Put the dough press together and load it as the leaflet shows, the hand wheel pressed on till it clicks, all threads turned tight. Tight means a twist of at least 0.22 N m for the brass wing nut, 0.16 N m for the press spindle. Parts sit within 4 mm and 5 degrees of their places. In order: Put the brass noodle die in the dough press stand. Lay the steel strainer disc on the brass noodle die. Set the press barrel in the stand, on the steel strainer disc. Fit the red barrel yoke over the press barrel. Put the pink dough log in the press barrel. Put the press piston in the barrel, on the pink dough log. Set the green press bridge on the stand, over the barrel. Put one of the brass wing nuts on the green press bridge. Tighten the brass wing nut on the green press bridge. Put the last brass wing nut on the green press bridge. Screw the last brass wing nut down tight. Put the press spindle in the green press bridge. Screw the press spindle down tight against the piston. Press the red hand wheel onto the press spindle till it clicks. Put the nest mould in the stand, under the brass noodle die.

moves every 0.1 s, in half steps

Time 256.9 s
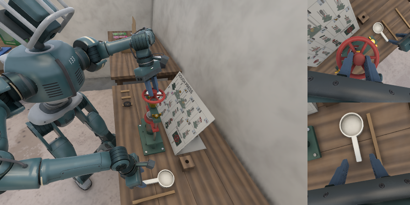C542 R496669312535594507521500402050e408597288 L506602379529593477437500422027e493573463

L500524500
L500530500
L500536500
hold
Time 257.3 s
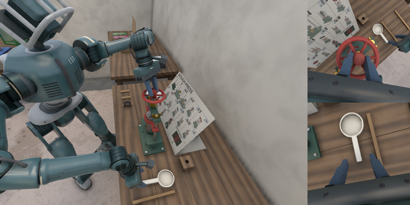C542 R495669312535594507521500402050e408597288 L506602379531592476438500422027e493573464

hold
L500536500
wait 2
L500540502
L500546502
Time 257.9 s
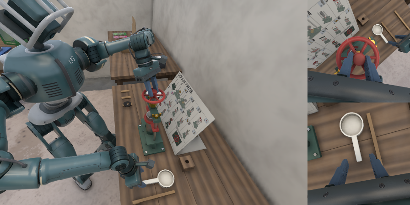C542 R495669312535593507521500402050e408597288 L506603379531592475438500422027e493573464

L498550502
L498554502
L504502500500500500500
R502502500
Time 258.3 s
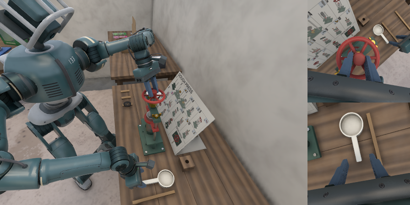C542 R496670312535594507521500402050e408597288 L506603379532592476438501422028e493573464

hold
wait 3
L504498500
L504496500
hold
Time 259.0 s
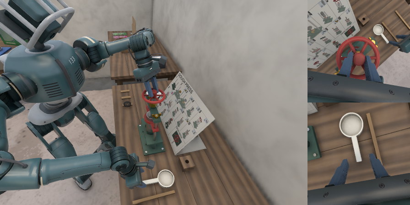C542 R496670312535594507521500402050e408597287 L506603379532592476437501422027e493573464

hold
L500500500500500500500
hold
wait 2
L500500500498500500513
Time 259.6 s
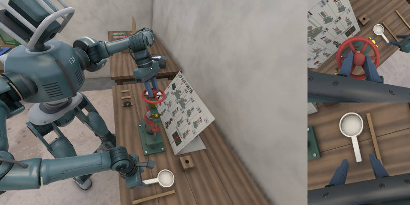C542 R496670312535594507521500402050e408597287 L506603379532592477438502422027e493573464

hold
hold
hold
R500506500 L502494500
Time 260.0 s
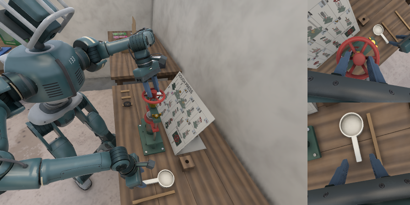C542 R496670312535594507521500402050e408597288 L506603379532592476438501422040e493573464

R500520502 L504476500498500502500
R500540506 L503460512498498500520
R501560508 L502452546502496500500
R501568508 L501456580506492500500
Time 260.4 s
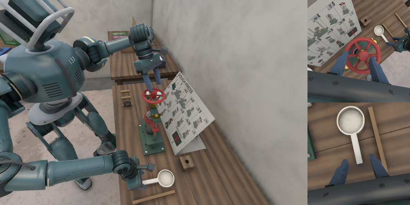C542 R496677313534594507521500402050e409601289 L506596383532592476439501421050e492571466

R504562506 L500466602508490501500
R506548505 L499478610508488501500
R506532501 L499488612508488501500
R504520500500500500460 L497500615508486501500
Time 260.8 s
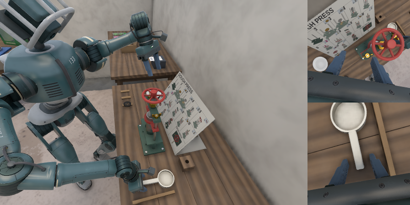C542 R497688314534594507521500402050e411607292 L506591408533593484446505416060e486572481

R502508500500500500460 L497512613508486501500
R500502500500500500460 L497524611510488501500
R500502502500500500462 L499536606510488501500
L498542602508488501500
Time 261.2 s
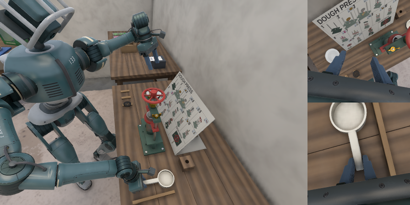C542 R497689314535594507521499402020e412607292 L505595428533594492453509412060e477580497

L498542595508488499500
L498536578506492500500
L498526554504494502500
L501514532504496502500
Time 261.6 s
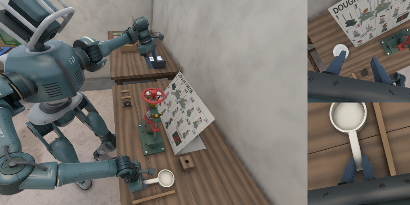C542 R497689314535594507521499402017e412607292 L504603445534594497458512410060e467587509

L501506512
hold
hold
R496484500
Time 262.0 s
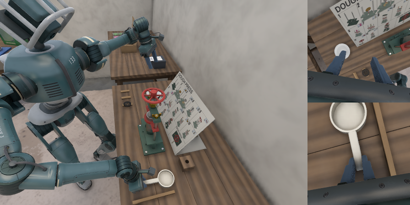C542 R497688314534594507521499402017e412607292 L505604446533594499459513410060e466588509

R489468507
R462460525
R430466548500498500500
R410474558
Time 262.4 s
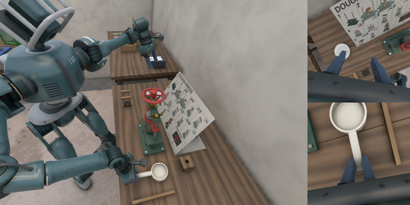C542 R486681321535594507521499402017e407602287 L505604446533594499459513410060e466588509

R407476562500498500500e463468471
R405476564500498500500
R405476566500496502500
R414480571
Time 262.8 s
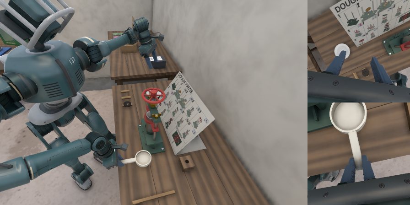C542 R467676335534594507523499403017e399597282 L505604446533594499459513410060e466588509

R425484583
R442490597500498500500
R459494606500496500500e555512538
R473498605e566514549
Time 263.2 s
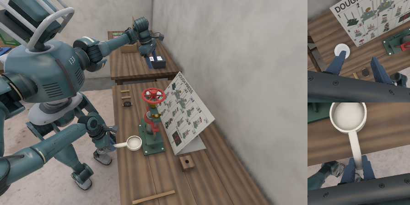C542 R456674355534594507525499403017e404599285 L505604446533594499459513410060e466588509

R482502594500498502500e562516549
R491512563
R496520528
R499516508
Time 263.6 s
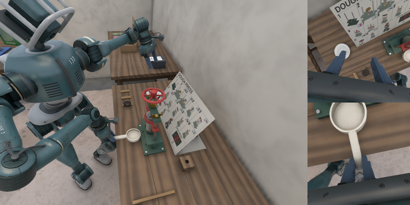C542 R454676366533594507525499403017e414603293 L505604446533594499459513410060e466588509

hold
hold
hold
R506514500
R514526501502502498500
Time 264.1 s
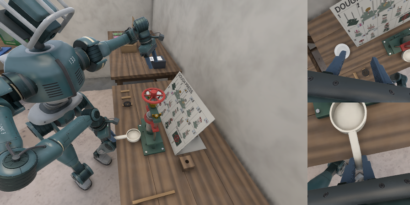C542 R454677366533594508525499403017e414604294 L505604446533594499459513410060e466588509

R526530504
R537524509
R545516512
R549508514
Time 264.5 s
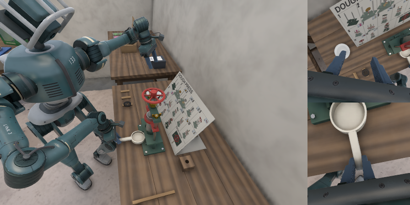C542 R460683367534594508524499403017e417608297 L505604446533594499459513410060e466588509

R549504514
R547502512
R547502512
R543500512e520496524
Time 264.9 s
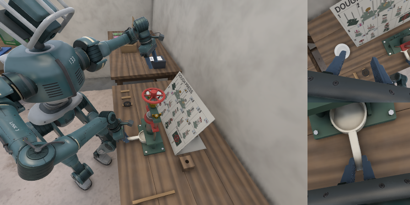C542 R472684370534594508524499403017e421609303 L505604446533594499459513410060e466588509

R533500509e516494519
R525500506
R516502505
R512504503
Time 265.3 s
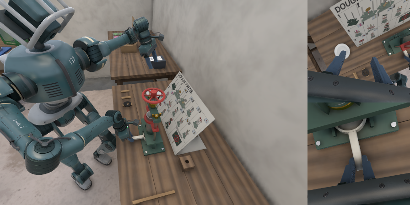C542 R477685371534594508524499403017e424608306 L505604446533594499459513410060e466588509

hold
hold
hold
R500500500500500500514
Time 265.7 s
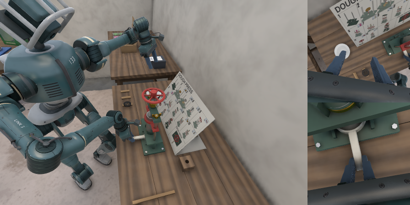C542 R478685372534594508524499403017e424608306 L505604446533594499459513410060e466588509

hold
hold
hold
R500494500
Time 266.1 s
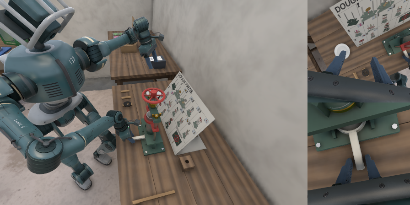C542 R479685372534594508524499403031e424608307 L505604446533594499459513410060e466588509

R498480500
R490458499500500500519
R477436494
R463420491
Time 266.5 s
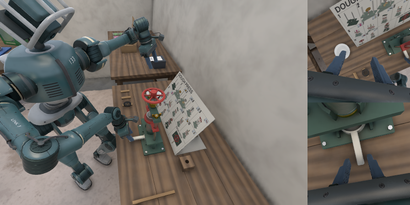C542 R476677371534594508524500403044e423604304 L505604446533594499459513410060e466588509

R453416488e481448467
R453422488e479446468
R457430490
R465446493
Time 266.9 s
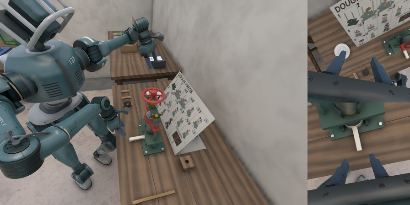C542 R467660369534594508524500403050e419594297 L505604446533594499459513410060e466588509

R478464496
R488482497
R496492498
hold
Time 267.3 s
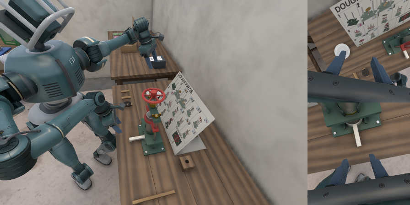C542 R464655368534594508524500403050e417591296 L505604446533594499459513410060e466588509

hold
hold
hold
hold
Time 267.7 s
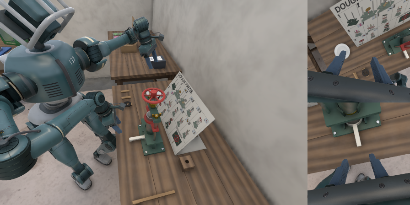C542 R464655368534594508524500403050e417591296 L505604446533594499459513410060e466588509

hold
hold
hold
hold
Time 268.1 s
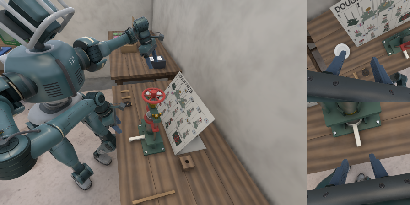C542 R464655368534594508524500403050e417591296 L505604446533594499459513410060e466588509

done
